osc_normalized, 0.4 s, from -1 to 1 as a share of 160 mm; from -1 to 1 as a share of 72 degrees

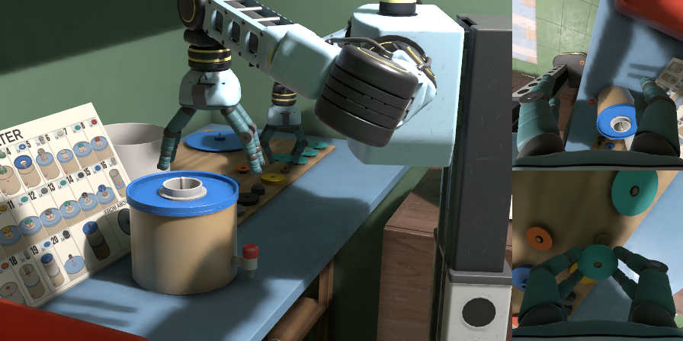R 259 -518 58, 0 0 -100, -99 -17 0, 40, tips 19 -28 130, 19 28 131, -19 28 131, -19 -28 131. L 329 283 297, 0 0 -100, 100 -5 0, 112, tips 18 66 131, 19 -66 131, -19 -66 131, -19 66 131. Base. Camera 182 1366 640, 7 -95 -31, -100 -8 1

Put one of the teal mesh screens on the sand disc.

[0.161, 0.557, 0.179, 0.000, 0.000, 0.000, 0.55, 0.000, 0.000, 0.000, 0.000, 0.000, 0.000, 0.000, 0.000, 0.000, 0.000, 0.000, 0.000, 0.002, 0.003, -0.001, 0.000, 0.000, 0.000, -1.00, 0.000, 0.000, 0.000, 0.000, 0.000, 0.000, 0.000, 0.000, 0.000, 0.000, 0.000, 0.000, 0.000, 0.000, 0.000]
